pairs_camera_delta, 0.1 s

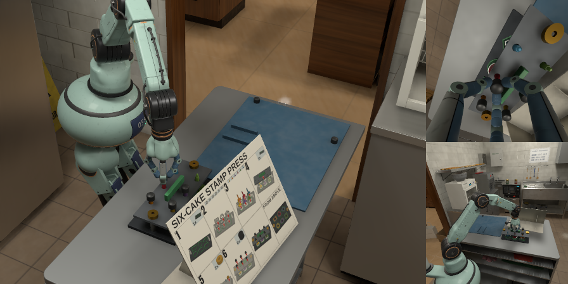R -145 99 1677, -3 80 60, 90 29 -33, 21, tips 0 -18 146, 16 9 146, -16 9 146. Base. Camera 1211, 2 -79 -61

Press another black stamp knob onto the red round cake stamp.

position x=+0 y=+9 z=+7 grip=-15 thumb thumb_x=+0 thumb_y=+2 thumb_z=-1 index index_x=-3 index_y=-1 index_z=-1 middle middle_x=+4 middle_y=-2 middle_z=-1
